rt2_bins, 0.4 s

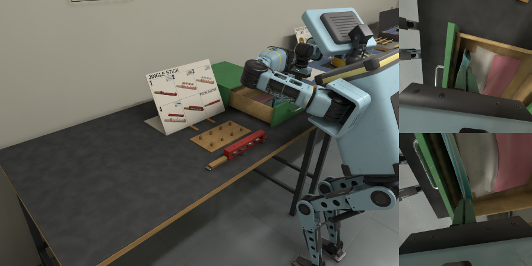R 434 -107 140, 0 1 -100, 100 1 0, 2. L 430 78 143, 0 0 -100, 100 2 0, 2. Base. Camera -336 1351 749, 62 -59 -51, -67 -74 3

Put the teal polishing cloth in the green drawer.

0 146 129 116 128 139 128 250 147 128 117 128 140 129 253 128 128 128
